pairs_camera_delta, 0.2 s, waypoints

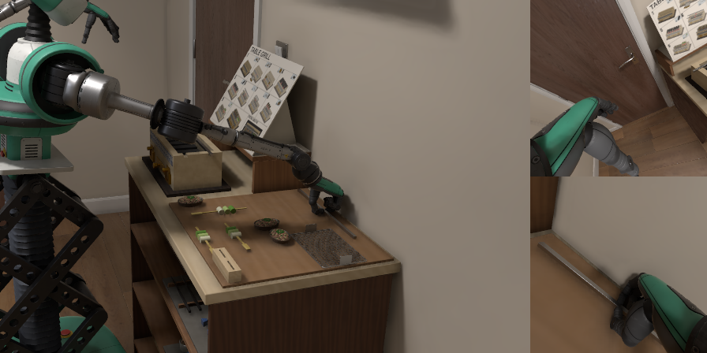R 170 109 1767, 0 93 37, 89 -17 42, 0, tips 18 37 105, 19 55 107, 6 44 66, -10 40 58, -21 40 53. L -588 -489 2236, -4 94 34, -84 15 -51, 96, tips 15 12 123, 21 -106 124, 4 -106 125, -13 -107 122, -28 -104 102. Base. Camera 1525, 5 -94 -34

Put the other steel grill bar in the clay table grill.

R: position x=-4 y=-17 z=-12 rotation rx=+0.0 ry=-0.5 rz=-0.2 thumb thumb_x=+2 thumb_y=+18 thumb_z=-11 index index_x=+4 index_y=-17 index_z=-12 middle middle_x=+0 middle_y=+0 middle_z=-3 ring ring_x=+0 ring_y=+1 ring_z=-2 little little_x=+0 little_y=+1 little_z=-2 | L: position x=+0 y=+0 z=+0 rotation rx=-0.1 ry=+0.0 rz=+0.1 | base forward=+0 left=+0 turn_left=+0.0
